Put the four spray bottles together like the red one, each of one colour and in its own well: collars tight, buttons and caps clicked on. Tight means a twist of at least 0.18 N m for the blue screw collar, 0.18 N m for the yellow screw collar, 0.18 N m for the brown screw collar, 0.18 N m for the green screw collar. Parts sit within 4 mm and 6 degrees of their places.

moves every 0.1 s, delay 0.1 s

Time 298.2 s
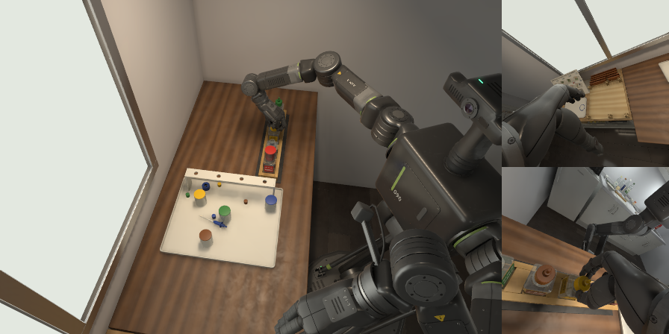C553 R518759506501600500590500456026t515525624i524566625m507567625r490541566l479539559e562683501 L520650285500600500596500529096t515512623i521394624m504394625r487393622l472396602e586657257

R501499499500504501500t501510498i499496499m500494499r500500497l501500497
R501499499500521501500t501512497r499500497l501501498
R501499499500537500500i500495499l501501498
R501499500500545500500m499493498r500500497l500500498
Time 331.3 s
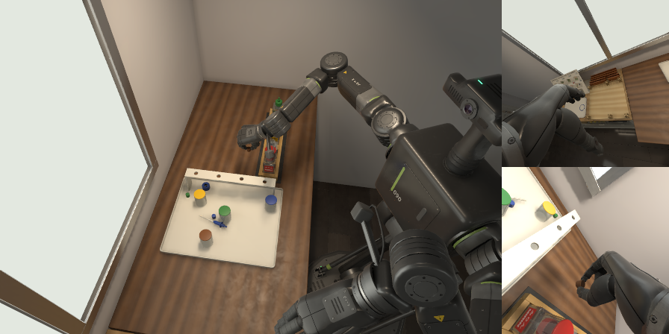C553 R491749472505594533401500515003t515532624i516557625m507545563r490543556l478542551e571682505 L520650285501600500596500529096t515512623i521394624m504394625r487393622l472396602e586657257

R518496552500521500500
R520495551500521500500
R523496551501521500500e522486505
R525496549501520500500e522489504
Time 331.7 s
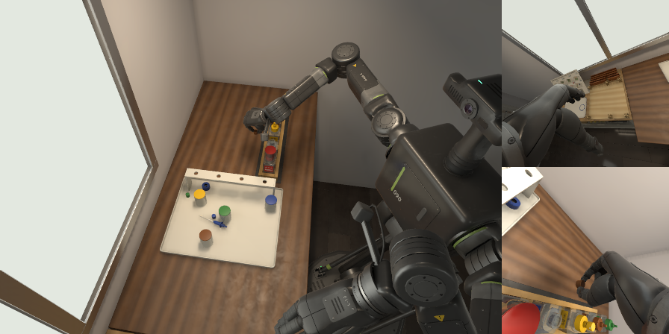C553 R500748494515594531410500544003t515532624i516557625m507545563r490543556l478542551e581675507 L520650285500600500596500529096t515512623i521394624m504394625r487393622l472396602e586657257

R526496547500520500500e521489503
R529496547500520500500e521488502
R530498543501519500500
R527498537501517500500
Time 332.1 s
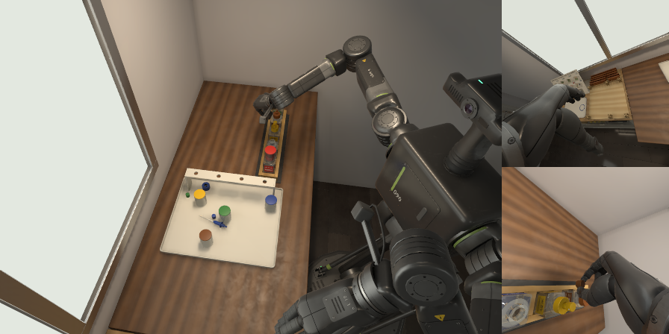C553 R511747514523594525426500567003t515532624i516557625m507545563r490543556l478542551e590671508 L520650285500600500596500529096t515512623i521394624m504394625r487393622l472396602e586657257

R524500531501515500500
R517500521500510500500
R510501511500506500500
R504500504
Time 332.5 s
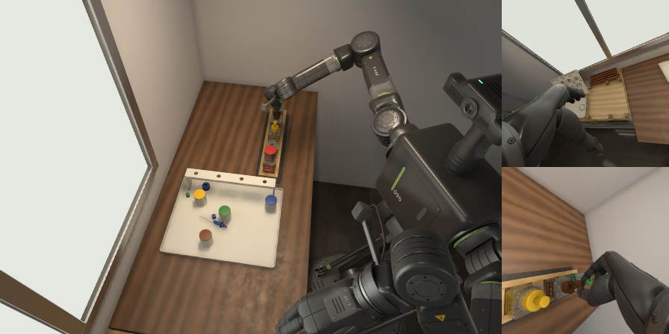C553 R520747525526594521440499580003t515532624i516557625m507545563r490543556l478542551e593668508 L520650285500600500596500529096t515512623i521394624m504394625r487393622l472396602e586657257

hold
hold
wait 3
R499499498
hold
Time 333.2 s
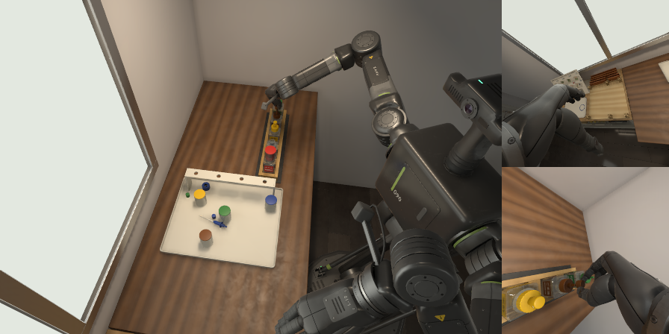C553 R520748526527594521441499581003t515532624i516557625m507545563r490543556l478542551e593668508 L520650285500600500596500529096t515512623i521394624m504394625r487393622l472396602e586657257

hold
hold
R501499499t503520493i503482493r500500501
R502500499t504525490i504477489
R502502499t504525490i504476489
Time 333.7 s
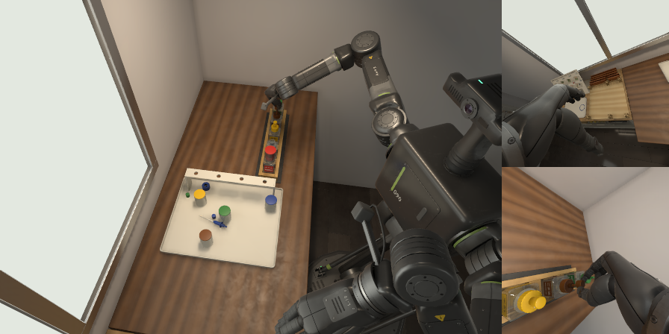C553 R520748526527594521441499581003t515533624i516557625m507545563r490543556l478542551e593668508 L520650285500600500596500529096t515512623i521394624m504394625r487393622l472396602e586657257

R501503499i504476489r500500499
R501503499
R501503500
R500504499
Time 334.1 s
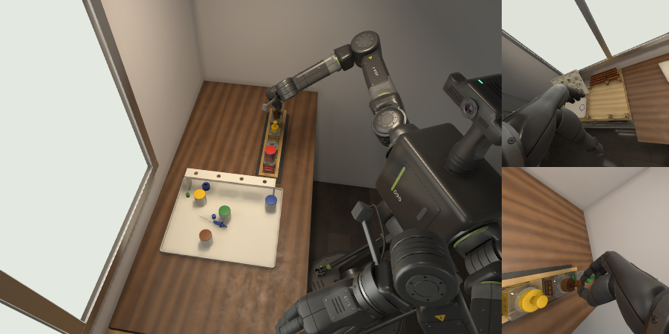C553 R521750526527594521441499581002t515534624i518557626m507545563r490543556l478542551e593668508 L520650285500600500596500529096t515512623i521394624m504394625r487393622l472396602e586657257

R500504499
R501498499
Rt506524491
hold
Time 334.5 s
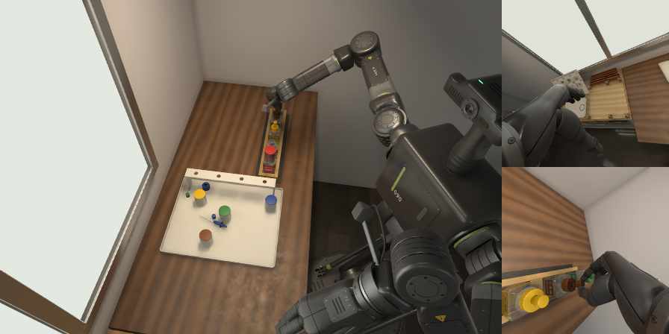C553 R521750526527594521441499581002t515534624i517557626m507545563r490543556l478542551e593668508 L520650285500600500596500529096t515512623i521394624m504394625r487393622l472396602e586657257

R500499499
hold
hold
hold
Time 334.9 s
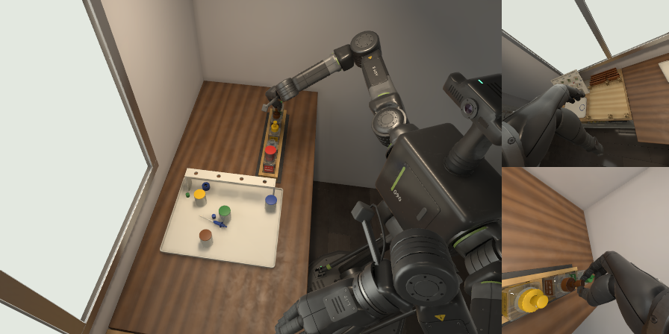C553 R521750526527594521441499581002t515533624i517557626m507545563r490543556l478542551e593668508 L520650285500600500596500529096t515512623i521394624m504394625r487393622l472396602e586657257

R500499499500505500500
R499499499500509500500t506525490
R499499498
R500499498500499500500
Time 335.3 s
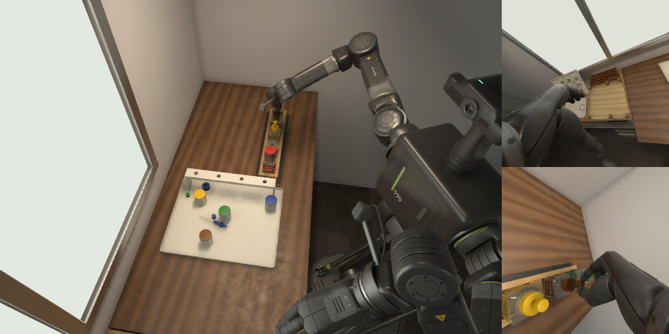C553 R521750526528594518447499585002t516533624i517557626m507545563r490543556l478542551e591669508 L520650285500600500596500529096t515512623i521394624m504394625r487393622l472396602e586657257

R502499498500492500500
R502500500500487500500
R501500500501488500500
R500500500500493500500
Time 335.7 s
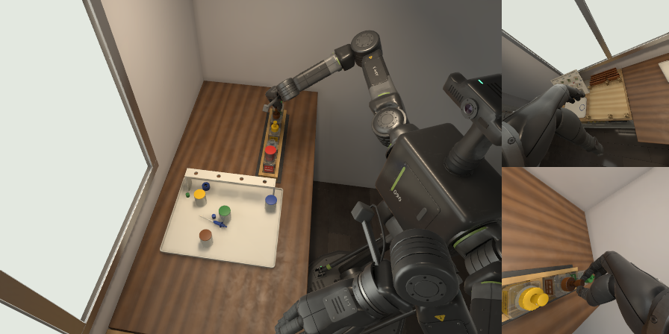C553 R521750526526594523436499577002t517533624i517557626m507545563r490543556l478542551e594667508 L520650285500600500596500529096t515512623i521394624m504394625r487393622l472396602e586657257

R498500499500501500500
R498500499500508500500
R498500498500512500500
R499500498500513500500
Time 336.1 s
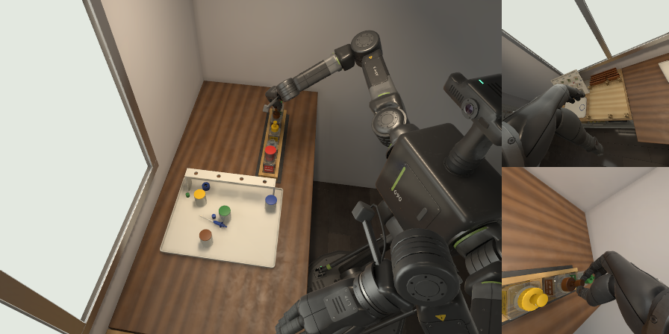C553 R521750526527594520442499582002t517533624i517557626m507545563r490543556l478542551e592668508 L520650285500600500596500529096t515512623i521394624m504394625r487393622l472396602e586657257

R501500498
R501501498500500500500
R502501499500492500500
R501501499500487500500
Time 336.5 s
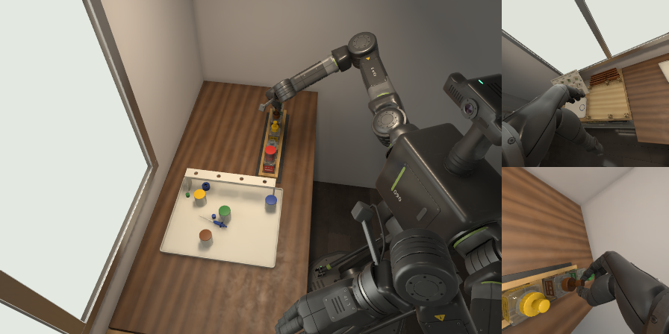C553 R521750526528594520444499583002t517533624i517557626m507545563r490543556l478542551e592668508 L520650285500600500596500529096t515512623i521394624m504394625r487393622l472396602e586657257

R501501499500488500500
R500501499500492500500
R499501499500501500500
R499501498500508500500
